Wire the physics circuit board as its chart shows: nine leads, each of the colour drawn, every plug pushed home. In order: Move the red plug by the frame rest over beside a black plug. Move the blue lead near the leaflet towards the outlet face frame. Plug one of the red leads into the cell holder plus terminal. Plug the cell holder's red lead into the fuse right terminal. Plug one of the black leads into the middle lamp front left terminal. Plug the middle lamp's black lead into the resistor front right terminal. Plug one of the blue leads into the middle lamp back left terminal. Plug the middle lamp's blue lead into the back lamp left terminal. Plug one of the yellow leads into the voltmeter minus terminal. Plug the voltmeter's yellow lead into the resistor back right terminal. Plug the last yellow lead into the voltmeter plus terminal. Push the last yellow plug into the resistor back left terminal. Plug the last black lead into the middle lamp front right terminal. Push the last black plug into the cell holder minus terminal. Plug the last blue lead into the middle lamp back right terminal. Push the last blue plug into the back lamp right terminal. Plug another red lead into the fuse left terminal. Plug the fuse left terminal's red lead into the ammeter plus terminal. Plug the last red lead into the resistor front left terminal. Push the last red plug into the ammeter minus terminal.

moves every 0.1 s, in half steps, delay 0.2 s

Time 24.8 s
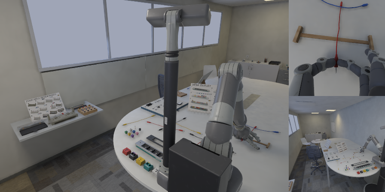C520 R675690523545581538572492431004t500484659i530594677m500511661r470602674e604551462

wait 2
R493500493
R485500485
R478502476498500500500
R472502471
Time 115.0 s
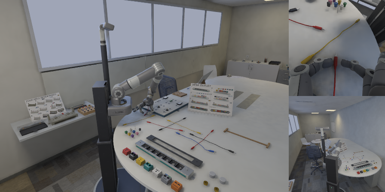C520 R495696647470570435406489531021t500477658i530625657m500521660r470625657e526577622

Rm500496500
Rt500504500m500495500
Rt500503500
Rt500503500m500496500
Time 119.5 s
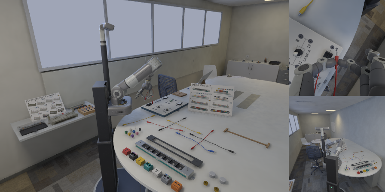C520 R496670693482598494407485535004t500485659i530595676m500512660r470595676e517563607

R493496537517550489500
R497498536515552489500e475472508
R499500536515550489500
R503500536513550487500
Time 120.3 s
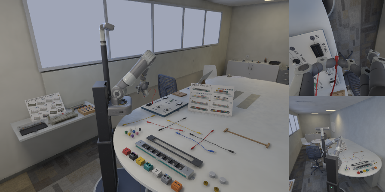C520 R495668710508597522455484588004t500485659i530595676m500512660r470595676e504549613

R521500530504552482500e466488569
R524500528502552482500
R526500526501552484500
R528500523499552484500
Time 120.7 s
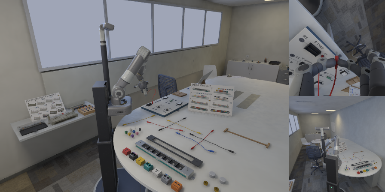C520 R500668718528594519491483598004t500485659i530595676m500512660r470595676e495543628

R530500519497554484500
R531500517495554486500
R531500513495554488500
R533500509493554487500e502536562
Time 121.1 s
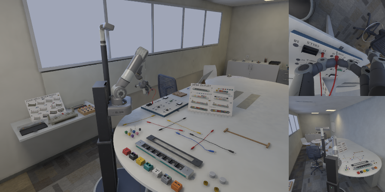C520 R506668723543590504528483594004t500485659i530595676m500512660r470595676e491546643

R536502505493554487500e505540561
R536502503493552489500e503542558
R536502501491552491500
R535502495491554493500
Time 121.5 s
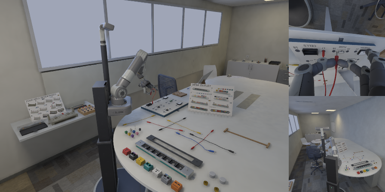C520 R514668725547586480563483576004t500485659i530595676m500512660r470595676e491554657

R535502491491552493500
R533500485490552495500
R530500481490552495500
R524504474492552497500
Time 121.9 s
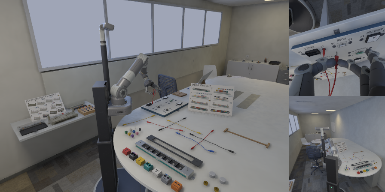C520 R521669724538581456588483545004t500485659i530595676m500512660r470595676e492563668

R519514472492548497500
R508538475492532497500e523544514
R496560482494512499500
R495554491496504500500
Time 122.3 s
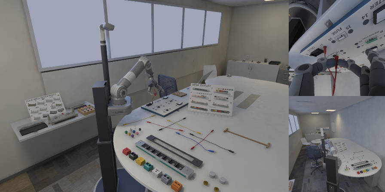C520 R526669719521578441598483512004t500485659i530595676m500512660r470595676e495572673

R496532498
R498514500
hold
hold
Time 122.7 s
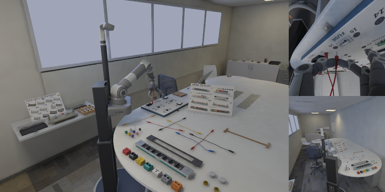C520 R526680716515575436598482502004t500485659i530595676m500512660r470595676e498579676

hold
hold
R500508498
R498518496
R498516496
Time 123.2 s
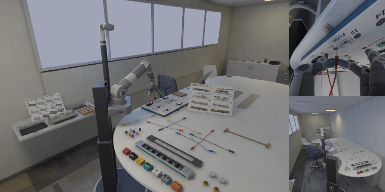C520 R526681716515575436598482503004t500485659i530595676m500512660r470595676e498579676

R500508496
R500504496
R500504496
R500504498
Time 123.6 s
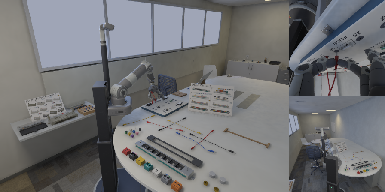C520 R525684715515575436598482503004t500485659i530595676m500512660r470595676e499580676

R498506500
hold
hold
hold
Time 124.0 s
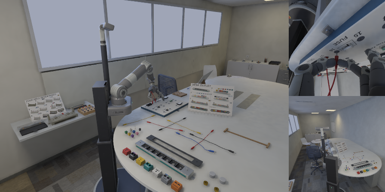C520 R525685715515575436598482503004t500485659i530595676m500512660r470595676e499581676

hold
hold
R504502500
R508502503
R508502503
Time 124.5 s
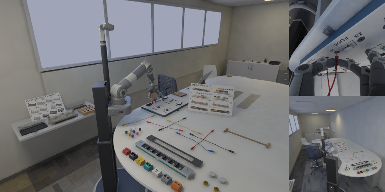C520 R525685715515575436598482503004t500485659i530595676m500512660r470595676e499581676

R510502503
hold
hold
hold
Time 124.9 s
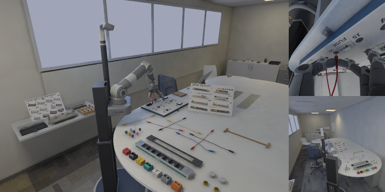C520 R526685715515575436598483502004t500485659i530595676m500512661r470595676e499582677

hold
hold
R506504501
R508506501
R508508501
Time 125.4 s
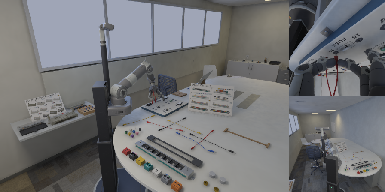C520 R526685715515575436598483502004t500485658i530595676m500512661r470595676e499582677

R506510499
R506512499m500475482
R506514499
R506510499
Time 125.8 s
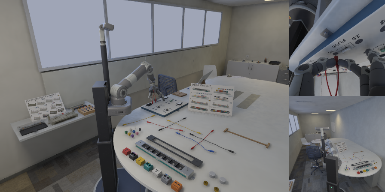C520 R527686716515575436598483503004t500485658i530595676m500512661r470595676e499583677

R504510498
hold
hold
hold
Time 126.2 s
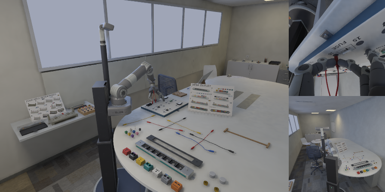C520 R527687716515575436598483503004t500485658i530595676m500513661r470595676e499583677

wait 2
R506506499t500508496m500486492
R506502499502498500500t500500501m500499500
R506498497518498502500t500498500m500501500
R507492495538498503500t500497500m500503500e543444418
R505484492546498506500t500496499m500505500e547436396
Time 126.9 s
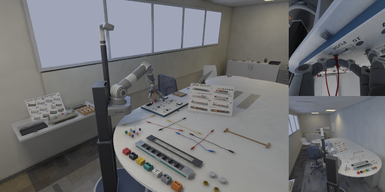C520 R527687716515576437598483503004t500485658i530595676m500512661r470595676e499583677

R503480492548500506500t500494500i500509496m500507500r500508496e540438393
R501484494546500506500t500494499i500517491m500505499r500519490e534446391
R501490494546498506500i500521487r500520488
R503494490548498506500t500500499i500519487m500501499r500518488
